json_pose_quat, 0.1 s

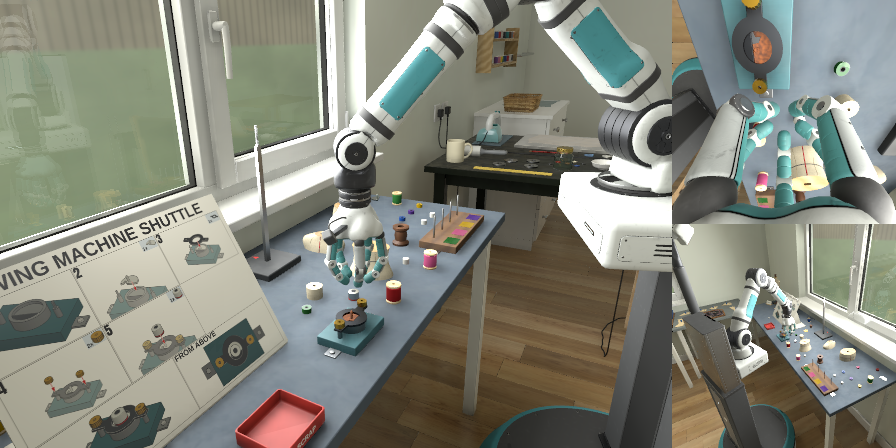R 574 133 81, 0 -1 -100, 30 -95 1, 29, tips 0 -22 146, 22 -7 146, 13 18 147, -13 19 146, -22 -7 146. Base. Camera 432 965 506, 20 -92 -35, -98 -20 -3
{"arm": {"position": [0.574, 0.133, 0.081], "rotation": [0.004, 0.988, 0.153, 0.001], "gripper": 0.029, "thumb": [0.000, -0.022, 0.146], "index": [0.022, -0.007, 0.146], "middle": [0.013, 0.018, 0.147], "ring": [-0.013, 0.019, 0.146], "little": [-0.022, -0.007, 0.146]}, "base": [0.000, 0.000, 0.000]}

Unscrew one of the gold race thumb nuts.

{"arm": {"position": [0.567, 0.152, 0.079], "rotation": [0.000, 0.998, -0.056, 0.000], "index": [0.021, -0.007, 0.146], "middle": [0.014, 0.019, 0.147], "little": [-0.021, -0.007, 0.146]}}
